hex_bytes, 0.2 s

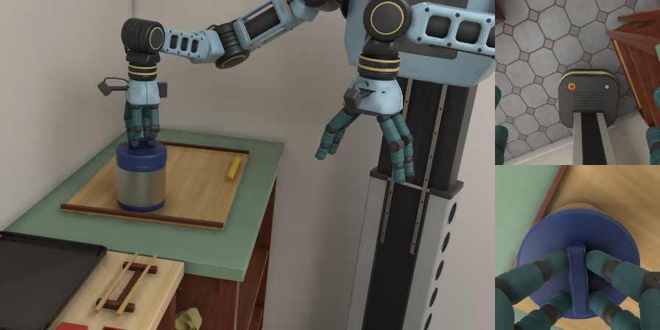R -203 410 1173, -2 100 0, -41 0 91, 11, tips 18 -14 131, 19 13 130, -19 16 130, -19 -11 131. L 205 302 833, 0 100 0, -81 0 58, 112, tips 19 66 131, 19 -66 131, -19 -66 131, -19 66 131. Base. Camera 1435, 3 36 93, 100 -7 0

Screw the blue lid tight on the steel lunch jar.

7FF80A7B4800800800CA480779B80580086F806800864801800775808803805801800800800000800800800800800800800800800800800800800800800
